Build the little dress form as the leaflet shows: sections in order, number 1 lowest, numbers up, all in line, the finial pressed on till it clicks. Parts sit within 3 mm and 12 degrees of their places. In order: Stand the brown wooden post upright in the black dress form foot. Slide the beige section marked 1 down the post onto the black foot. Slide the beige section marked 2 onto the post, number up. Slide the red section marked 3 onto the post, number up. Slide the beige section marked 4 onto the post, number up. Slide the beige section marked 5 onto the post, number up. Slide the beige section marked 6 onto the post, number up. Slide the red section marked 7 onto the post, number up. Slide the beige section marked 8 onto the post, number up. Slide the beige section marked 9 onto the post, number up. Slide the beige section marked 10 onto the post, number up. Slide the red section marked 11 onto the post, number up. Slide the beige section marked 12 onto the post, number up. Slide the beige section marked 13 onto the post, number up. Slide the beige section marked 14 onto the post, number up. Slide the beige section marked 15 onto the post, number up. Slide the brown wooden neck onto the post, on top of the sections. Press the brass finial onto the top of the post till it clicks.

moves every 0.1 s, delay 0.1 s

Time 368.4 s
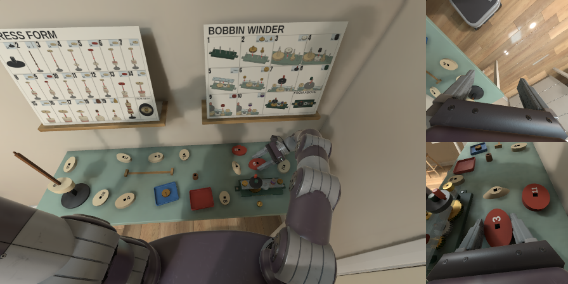C551 R552691373422560482478500598058e576613335 L376636268496600500428497431094e432536261

R490484497499501503500
R479481495499502506500
R465482492497503511500
R454484490496505514500
R449485489495507515500
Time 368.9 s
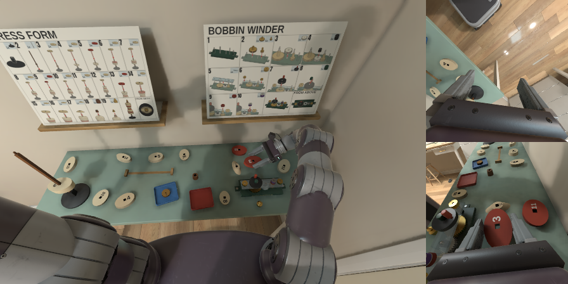C551 R540683371415550484482501598058e571605335 L376636268496600500428497431094e432536261

R447485487494508514500
R447484486494509513500
R448484486493510511500
R449486486493510508500
R450487486492510506500
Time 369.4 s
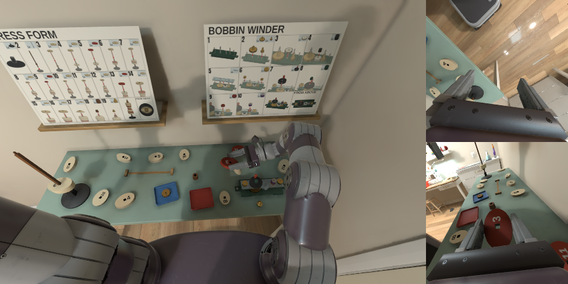C551 R511675365404528495498510600058e559598335 L376636268496600500428497431094e432536261

R450488485492509502500
R450489484493508498500
R451490484493506496500
R451489484494504494500
R452487484496501492500
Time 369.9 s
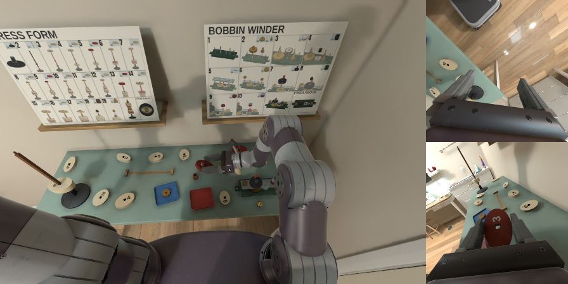C551 R483669357405529506513523597058e538586331 L376636269496600500428497431094e433536261

R453484485497499491500
R454480486499498492500
R455477486501497493500
R457473487502497495500
R459469487502496496500
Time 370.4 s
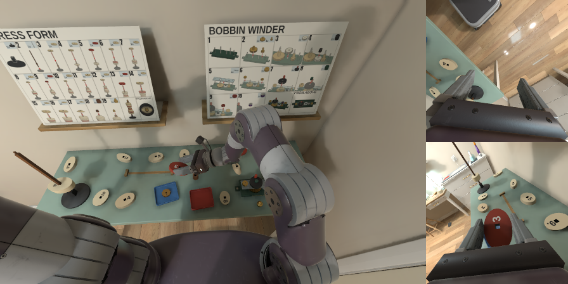C551 R457659350410543503514523596058e520571319 L376636269496600500428497431094e433536261

R461467486502496497500
R462464486503496498500
R465462486504495498500
R468461485504495499500
R470458484505495500500
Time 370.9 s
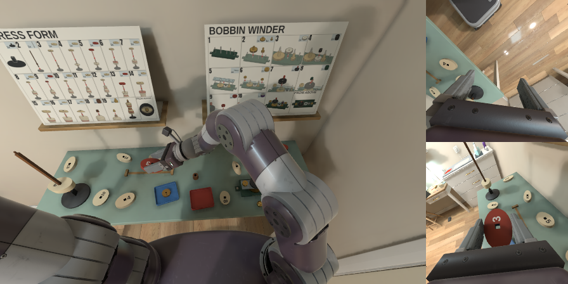C551 R436640343413549498507517598058e512559307 L376636269496600500428497431094e433536262

R473456484505494500500
R477455484505494499500
R482454484506493498500
R491455486507492496500
R500459490507493493500
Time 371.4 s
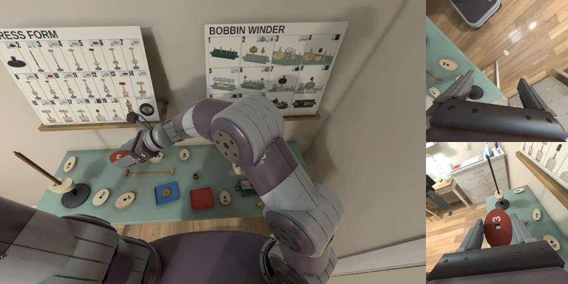C551 R422616334415552493496507600058e513548295 L376636269496600500428497431094e433536262

R505470495505495493500
R507482499503497495500
R505492500502498497500
hold
hold
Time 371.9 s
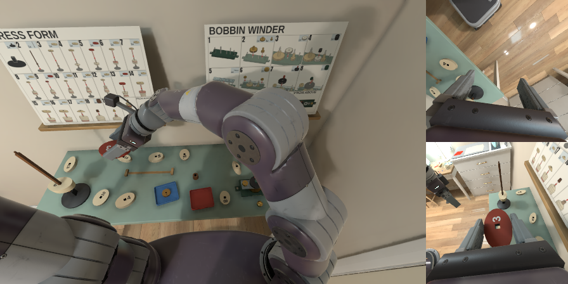C551 R424605332421560492489500599058e516544292 L376636269496600500428497431094e433536262

hold
hold
hold
R502500500
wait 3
B500502500
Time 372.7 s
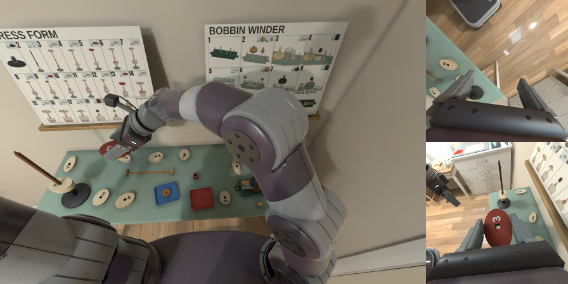C551 R424605332421560492489500599058e516544292 L376636269496600500428497431094e433536262

B498510500
B496521500
B494531500
B492540500
B490548500
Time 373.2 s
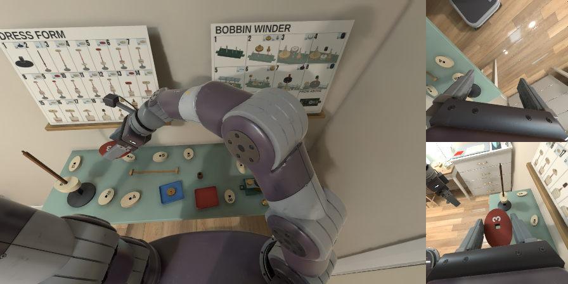C551 R424605332420560492489500599058e512544291 L376636268496600500428497431094e429536261

B489554500
B489558500
B489560500
B488561500
B488560500
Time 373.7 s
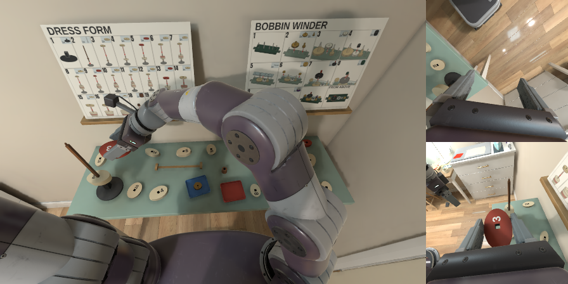C551 R424605332421560492489500599058e512544291 L376636269496600500428497431094e430536261

B489556500
B490551500
B491544500
B493535500
B495526500
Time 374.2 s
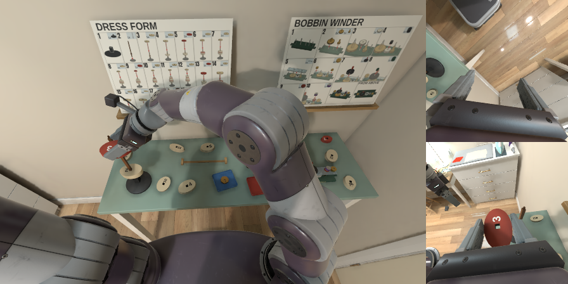C551 R425605332421560492489500599058e516544292 L377637269496600500428497431094e433536261

B497516500
hold
hold
R502499505 B500500500
R498500511
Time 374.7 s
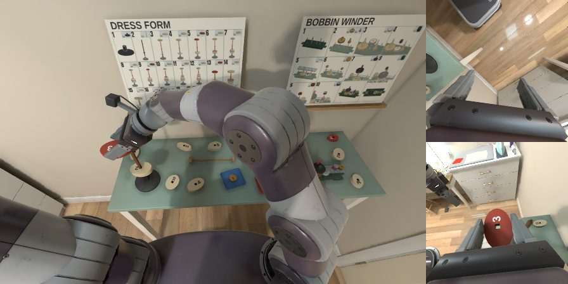C551 R425605332420560492489500599058e516544293 L377636269496600500428497431094e433536262

R493501521
R492500529
R495501533500501501500
R497502532
R497502523
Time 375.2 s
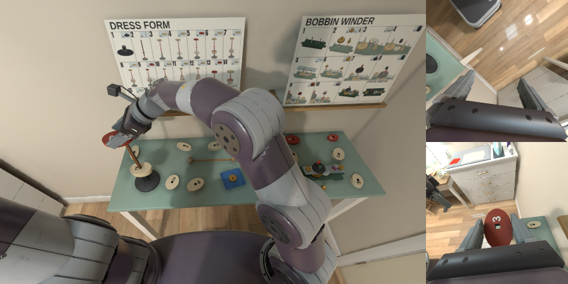C551 R422606346421560491489500599058e511552303 L376636269496600500428497431094e433536261

R498502514
R499501506
R500501501
hold
hold
